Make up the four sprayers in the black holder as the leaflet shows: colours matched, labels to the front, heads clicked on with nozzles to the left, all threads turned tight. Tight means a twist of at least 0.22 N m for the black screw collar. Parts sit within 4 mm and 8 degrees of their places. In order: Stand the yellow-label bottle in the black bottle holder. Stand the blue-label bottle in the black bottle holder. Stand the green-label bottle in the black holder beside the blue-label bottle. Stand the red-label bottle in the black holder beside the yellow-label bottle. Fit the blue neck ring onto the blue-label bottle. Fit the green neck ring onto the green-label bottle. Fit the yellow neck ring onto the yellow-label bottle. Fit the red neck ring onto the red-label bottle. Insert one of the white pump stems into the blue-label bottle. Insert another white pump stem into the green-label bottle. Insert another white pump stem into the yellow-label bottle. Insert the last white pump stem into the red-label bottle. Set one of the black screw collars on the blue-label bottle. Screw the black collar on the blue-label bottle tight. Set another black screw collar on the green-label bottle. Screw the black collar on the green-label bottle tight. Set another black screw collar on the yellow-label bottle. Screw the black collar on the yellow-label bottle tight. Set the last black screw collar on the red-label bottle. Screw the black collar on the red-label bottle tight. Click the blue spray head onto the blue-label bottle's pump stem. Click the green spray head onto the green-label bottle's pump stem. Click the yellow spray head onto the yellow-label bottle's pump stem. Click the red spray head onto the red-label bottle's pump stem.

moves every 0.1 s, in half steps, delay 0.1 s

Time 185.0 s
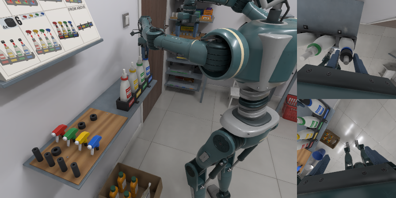C534 R552563498500600499588501548110e625520517 L496603532501600500535500594043e509553458

L500500500501390503500
L500500500502390501500
L500500500500388500500e501498498
L500500500500388500500
L500500500502394501500
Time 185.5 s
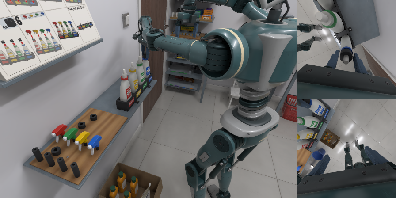C534 R552563498500600499588501548110e625520517 L496603532501600500432501573043e509554458

L500500500502412501500
L498500499500434500483
L500500500500460500500
L502502501500482500500
hold
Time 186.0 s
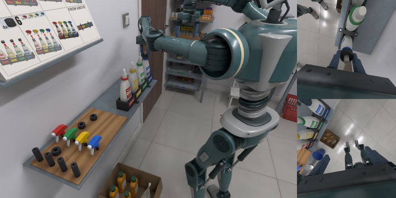C534 R552563498500600499588501548110e625520517 L496603532501600500405501530035e509555458

hold
L500502500500544500500
L500502500500588500500e497494501
L498502499500608500500
L498502499498610499500
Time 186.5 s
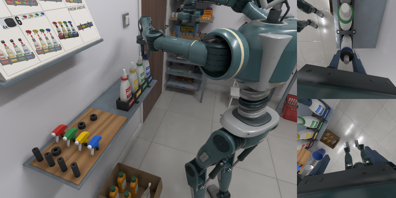C534 R552563498500600499588501548110e625520517 L496603532501600501423500564035e509554458

L498502499498610499500
L500502500498612499500
L500502500499610502500e498496499
L500502500499610502500
L498502499497610501500
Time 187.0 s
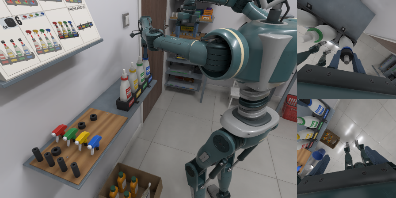C534 R552563498500600499588501548110e625520517 L496603532501600501512499599035e509554458

L498502499498610499500
L498502499497610501500e502494501
L498502499499612502500
L498502499499610502500
L498502499499604502500
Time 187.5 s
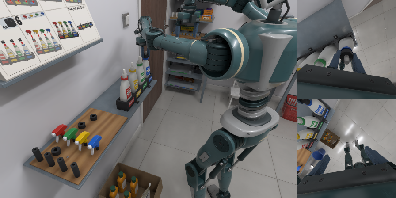C534 R552563498500600499588501548110e625520517 L496603532502600501590498544035e508553457

L498502499499578502500
L498502499499550502500
L498502499498534504500
L498502499498530504500
L497502501499530502500
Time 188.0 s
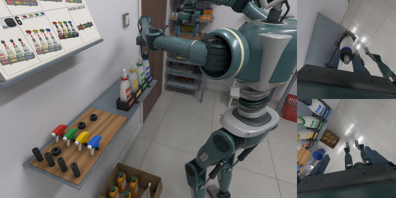C534 R552563498500600499588501548110e625520517 L496604532502600501599498490035e508554457

L497502501499530502500
L499502502499530502500
L499502502499532502500e501492498
L499502502501532503500
L497502501501530503500
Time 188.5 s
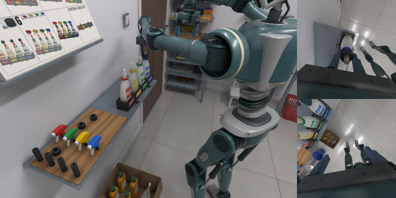C534 R552563498500600499588501548110e625520517 L496604532502600501593498463035e509553458

L497502501499530502500
L497502501499530502500
L499502502501524503500
L499502502502516501500
L499502502502512501500
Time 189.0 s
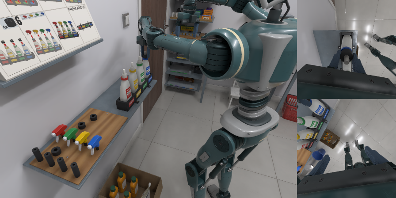C534 R552563498500600499588501548110e625520517 L496604532502600500582499443035e509553458

L500502500500512500500
L500502500500512500500
L500502500500512500500
L500502500500512500500
L500502500499512502500
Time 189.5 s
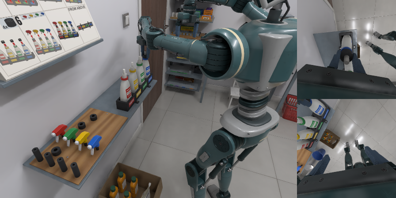C534 R552563498500600499588501548110e625520517 L496604532502600501577499436035e508553458

L500502500499512502500
L499502502500514500500
L499502502500512500500
L498502499500512500500
L498502499500520500500
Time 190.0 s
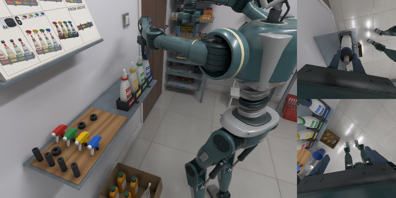C534 R552563498500600499588501548110e625520517 L496604532501600500570499429034e509553458

L498502499500528500500
L499502502500530500500
L500502500500530500500
L500500500500494500500
hold
